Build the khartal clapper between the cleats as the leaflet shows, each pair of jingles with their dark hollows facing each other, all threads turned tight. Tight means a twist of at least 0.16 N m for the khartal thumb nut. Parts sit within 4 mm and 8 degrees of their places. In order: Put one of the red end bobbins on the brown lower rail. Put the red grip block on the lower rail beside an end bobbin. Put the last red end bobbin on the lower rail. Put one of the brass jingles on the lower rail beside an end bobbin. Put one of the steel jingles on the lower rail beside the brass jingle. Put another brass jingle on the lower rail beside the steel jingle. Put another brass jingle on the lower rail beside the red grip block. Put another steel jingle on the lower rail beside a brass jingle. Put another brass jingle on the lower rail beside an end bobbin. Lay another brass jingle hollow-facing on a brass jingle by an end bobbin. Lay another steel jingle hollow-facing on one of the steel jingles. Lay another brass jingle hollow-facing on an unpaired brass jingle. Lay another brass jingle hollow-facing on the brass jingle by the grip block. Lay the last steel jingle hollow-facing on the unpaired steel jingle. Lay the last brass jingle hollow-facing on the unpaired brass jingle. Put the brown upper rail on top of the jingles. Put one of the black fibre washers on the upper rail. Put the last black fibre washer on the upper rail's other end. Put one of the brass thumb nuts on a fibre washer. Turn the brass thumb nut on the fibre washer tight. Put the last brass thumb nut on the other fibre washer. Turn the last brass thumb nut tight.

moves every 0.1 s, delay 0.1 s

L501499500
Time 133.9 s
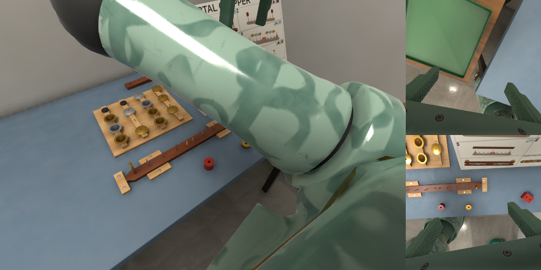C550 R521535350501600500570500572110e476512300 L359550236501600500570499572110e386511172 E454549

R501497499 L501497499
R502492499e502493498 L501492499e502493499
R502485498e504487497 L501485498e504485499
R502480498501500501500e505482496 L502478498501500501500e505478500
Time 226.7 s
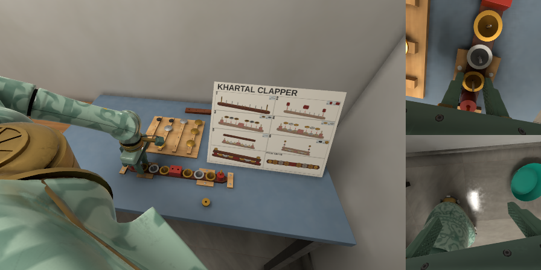C546 R588661141500600499502499400110e566609212 L444641343500600500485500401033e393542318 E543546

hold
hold
hold
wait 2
L500486500
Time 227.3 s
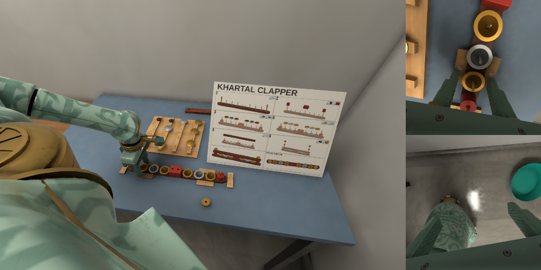C546 R588661141500600499502499400110e566609211 L444642343500600500485500401048e393542318 E543546

L500472500
L501465501500498500500
L504465503500496500500
L512478508500490500500
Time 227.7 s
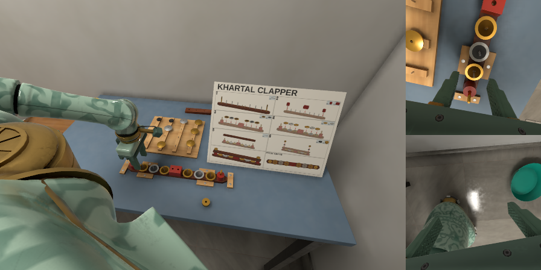C546 R588661142500600499502499400110e566609212 L444628344500600501488501401048e389540312 E543546

L520492513499484500500
L523500516499482500500
L523501517500482500500
L522501516501481500500
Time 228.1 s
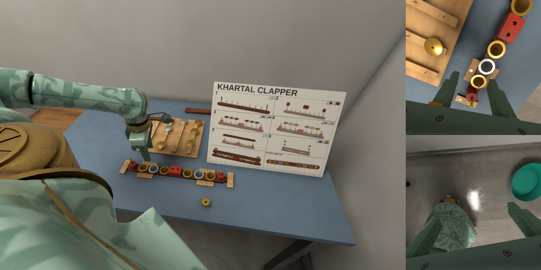C546 R588661141500600499502499400110e566609211 L453627350500600500513500401048e395541321 E543546

L522501516501481500500
L523502516500482500500
L523502515500482499500
L522502515500482499500
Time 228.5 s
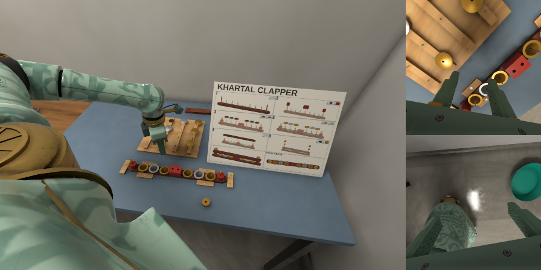C546 R588661141500600499502499400110e566609211 L463628357500600500541500409048e404542329 E543546

L522503515500482500500
L522504514501482500500e524501517
L522505515501482499500
L522505515501482499500
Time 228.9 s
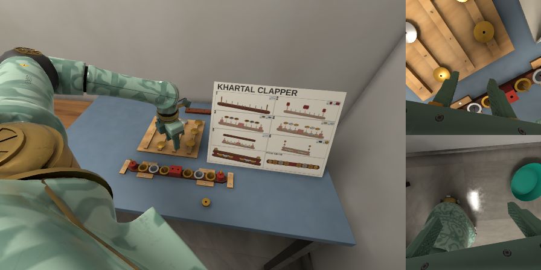C546 R588661141500600499502499400110e566609211 L473630364500600500564500423048e414543336 E543546

L522507514500482500500
L522507515500482500500
L521507515500482499500
L518507512501484499500
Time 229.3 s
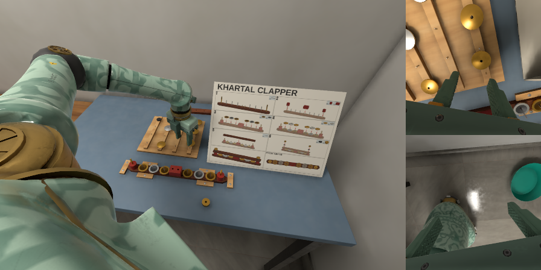C546 R588661141500600499502499400110e566609211 L482633370500600499583500444048e425545342 E543546

L514505509501488500500
L508503505501494500500
hold
hold
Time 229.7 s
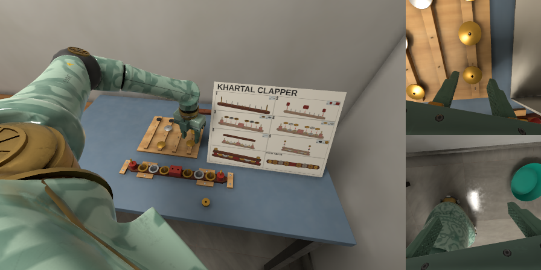C546 R588661141500600499502499400110e566609211 L486635373500600500589501454048e430546343 E543546

L499499500
hold
hold
L499506499
L498512499
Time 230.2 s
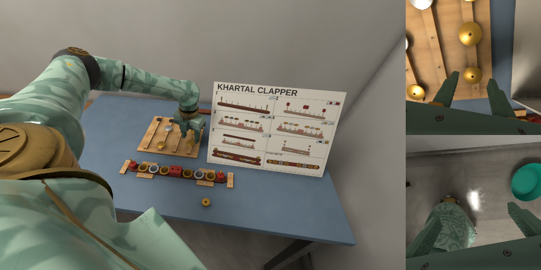C546 R588661141500600499502499400110e566609211 L486635373500600501589500453048e430546343 E543546

L499514500499500500500
L500512500
L500507499
hold
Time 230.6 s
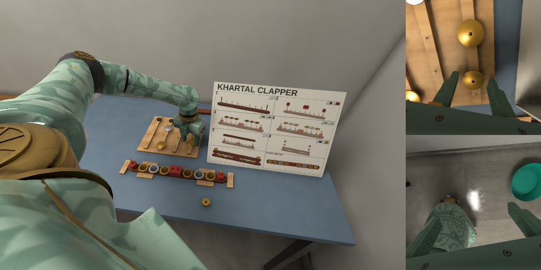C546 R588661141500600499502499400110e566609211 L486641373500600500589500454048e431549343 E543546

hold
hold
L500500500500500500460
L500500500500500500460
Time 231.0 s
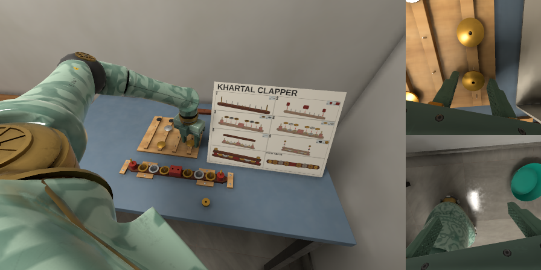C546 R588661141500600499502499400110e566609211 L486641373500600500589500454043e431549343 E543546

L500500500500500500460
L500499500500500500490
L500499500500500500490
L500499500501500500490
hold
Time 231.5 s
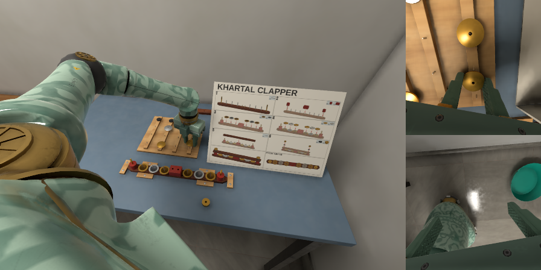C546 R588661141500600499502499400110e566609211 L486641373500600500589500453033e431549343 E543546

hold
hold
hold
L500486499e496491500
L500473497500502500500
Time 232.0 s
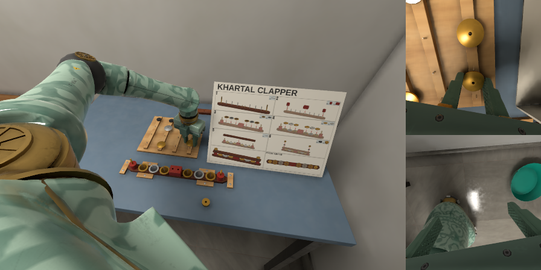C546 R588661141500600499502499400110e566609211 L486639373500600501589501453033e431547343 E543546

L502474488499509500500
L504482480499515500500
L506489477500518500500
L507492477500519500500
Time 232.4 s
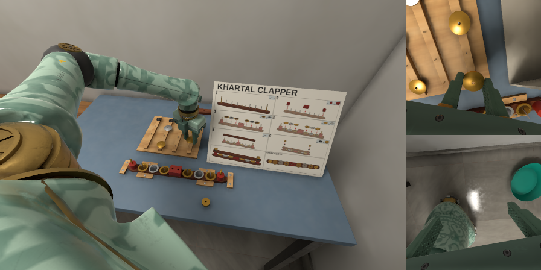C546 R588661141500600499502499400110e566609211 L487630366500600501578500437033e426544342 E543546

L507493476500520501500
L507493477499519501500
L508493477499519500500
L509493477500519500500
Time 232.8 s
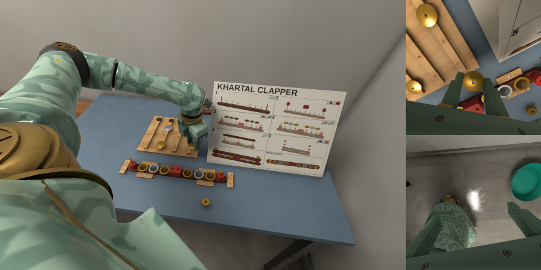C546 R588661141500600499502499400110e566609211 L491627355500600500556500417033e426543342 E543546

L509494478500519500500
L510496478500519500500
L511498479500519500500
L512500480499519500500
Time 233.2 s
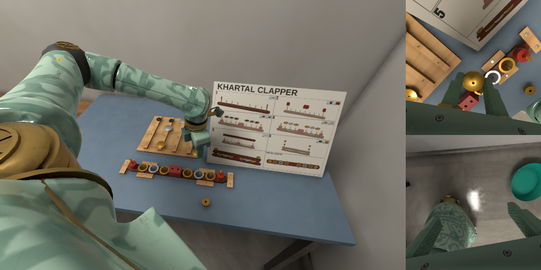C546 R588661141500600499502499400110e566609211 L495625346500600501530501405033e428543343 E543546

L513501481499519500500e514500504
L515501482500519500500e517499505
L516502482500519500500
L515505483500518500500
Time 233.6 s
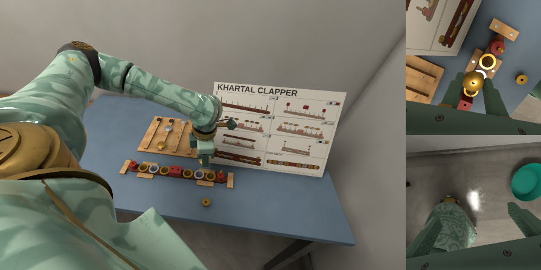C546 R588661141500600499502499400110e566609212 L501626338500600500501500400033e435544345 E543546

L512513487500514500500
L508520492500509500500
L503515496500505500500
hold
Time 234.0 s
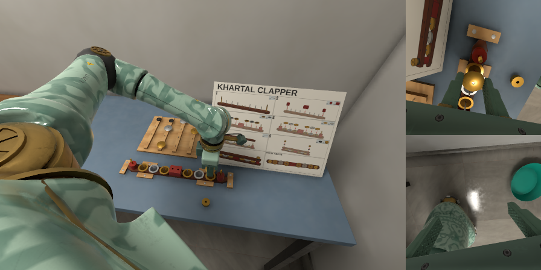C546 R588661141500600499502499400110e566609211 L505633334500600500485500401033e440547346 E543546

hold
hold
L500501500
L500503500
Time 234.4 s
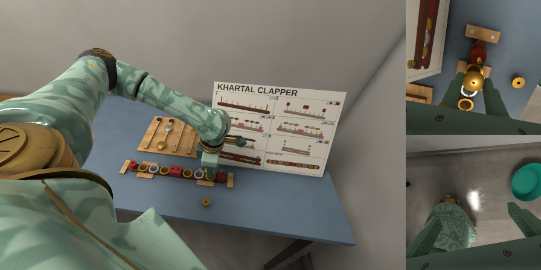C546 R588661141500600499502499400110e566609211 L505633334500600500485500401033e440548346 E543546

L500506500
L500510499
L500515499
L500518500
